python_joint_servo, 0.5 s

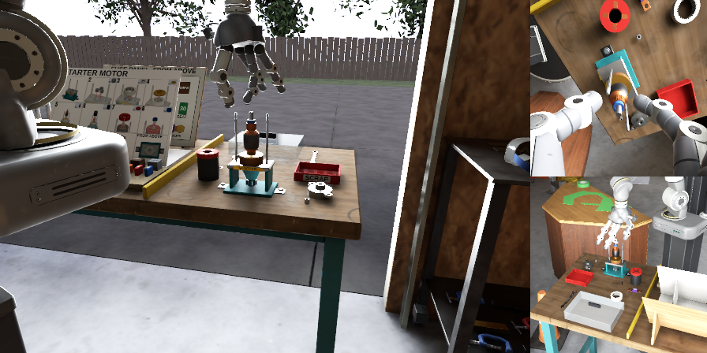R joints 26 10 25 115 -23 65 -10, 510 -24 225, 1 0 -100, 99 -11 1, 37, tips 0 -32 175, 30 123 158, 0 28 177, -30 123 158. Torso joints 787. Base. Camera -167 -529 329, 79 50 -34, 54 -84 1
arm.servo_j([0.462, 0.177, 0.444, 2.002, -0.399, 1.142, -0.172])
arm.gripper.move(0.037)
arm.move_thumb(0.000, -0.032, 0.175)
arm.move_index(0.030, 0.123, 0.158)
arm.move_middle(0.000, 0.028, 0.177)
arm.move_ring(-0.030, 0.123, 0.158)
torso.move(0.787)
base.move(0.000, 0.000, 0.000)

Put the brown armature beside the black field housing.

arm.servo_j([0.517, 0.259, 0.426, 2.042, -0.405, 1.014, -0.293])
arm.gripper.move(0.036)
arm.move_thumb(0.000, -0.031, 0.176)
arm.move_index(0.030, 0.124, 0.158)
arm.move_middle(0.000, 0.028, 0.178)
arm.move_ring(-0.030, 0.124, 0.157)
